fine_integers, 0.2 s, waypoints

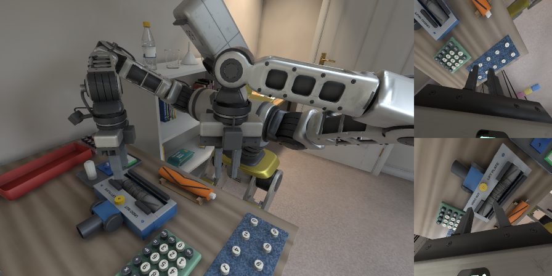R 424 -90 163, -1 0 -100, -71 -70 0, 44. L 330 163 221, 0 0 -100, -64 76 0, 22. Base. Camera 635 340 483, -71 -53 -47, -61 79 3
42446,-8973,16336,28960,-12080,-61,4393,33017,16317,22144,-10760,29454,31,2160,0,0,0

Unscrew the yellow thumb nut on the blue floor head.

43283,-10698,14035,27201,-15813,-48,4393,30061,14721,20996,-15270,27435,-18,2160,-9,3,-2
